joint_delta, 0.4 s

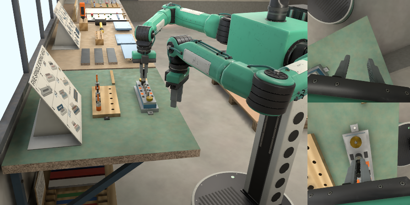R joints 97 76 -101 123 -91 86 -29, 454 -381 103, 0 0 -100, -97 24 0, 9. L joints 94 25 -87 109 94 -93 -145, 502 35 168, 0 0 -100, 76 65 1, 42. Torso joints 620. Base. Camera 1015 910 675, -39 -80 -46, -91 42 4

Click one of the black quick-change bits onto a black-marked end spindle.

R502500502501502502501514 L499501500501499501500500 B500500500
